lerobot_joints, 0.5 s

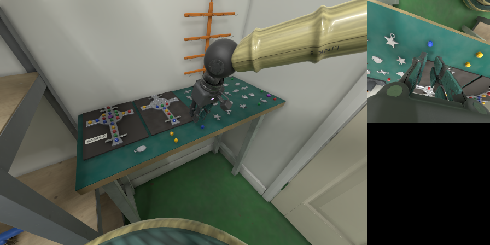R joints 136 13 73 117 118 52 -146, 515 217 53, 17 30 -94, -87 49 0, 20. Torso joints 260. Camera 123 43 368, 66 39 -64, 51 -86 0
{"j1.pos": 135.8, "j2.pos": 13.5, "j3.pos": 72.8, "j4.pos": 116.7, "j5.pos": 118.0, "j6.pos": 51.6, "j7.pos": -146.2, "grip.pos": 18, "t1.pos": 259.9}

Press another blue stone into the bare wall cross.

{"j1.pos": 135.8, "j2.pos": 14.7, "j3.pos": 71.9, "j4.pos": 118.1, "j5.pos": 117.2, "j6.pos": 51.6, "j7.pos": -145.3, "grip.pos": 18, "t1.pos": 260.0}
